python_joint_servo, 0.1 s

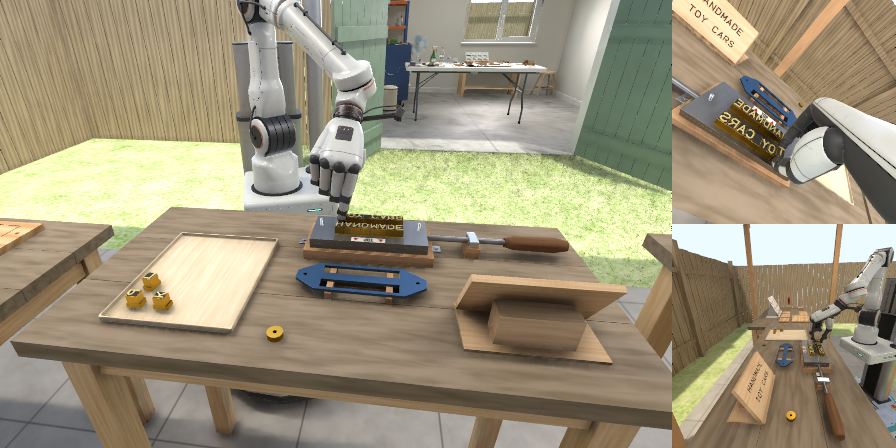R joints -30 -9 128 -64 55 64, 510 125 925, 2 -12 -99, 94 -34 6, 5, tips 22 49 176, 23 86 178, 9 64 89, -14 60 80, -31 59 72. Torso joints 402. Base. Camera 1246 -39 1294, -86 17 -47, 20 98 -1
arm.servo_j([-0.528, -0.153, 2.242, -1.114, 0.963, 1.121])
arm.gripper.move(0.005)
arm.move_thumb(0.022, 0.049, 0.176)
arm.move_index(0.023, 0.086, 0.178)
arm.move_middle(0.009, 0.064, 0.089)
arm.move_ring(-0.014, 0.060, 0.080)
arm.move_little(-0.031, 0.059, 0.072)
torso.move(0.402)
base.move(0.000, 0.000, 0.000)

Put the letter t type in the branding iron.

arm.servo_j([-0.486, -0.196, 2.289, -1.061, 0.861, 1.154])
arm.gripper.move(0.000)
arm.move_thumb(0.023, 0.060, 0.173)
arm.move_index(0.024, 0.075, 0.175)
arm.move_middle(0.009, 0.063, 0.089)
arm.move_ring(-0.015, 0.060, 0.079)
arm.move_little(-0.030, 0.059, 0.072)
